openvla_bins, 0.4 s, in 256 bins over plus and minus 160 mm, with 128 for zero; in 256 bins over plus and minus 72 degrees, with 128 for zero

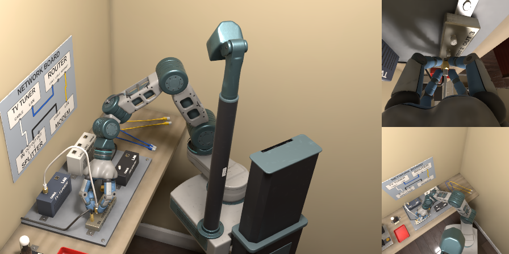R -311 263 1678, -13 99 3, 67 10 -73, 27, tips 0 -23 157, 23 0 158, 0 23 158, -23 0 158. Base. Camera 1312, 7 -79 -61

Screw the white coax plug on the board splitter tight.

128 128 128 128 127 128 33 128 132 128 123 128 128 128 124 128 133 128 128 128 128 128
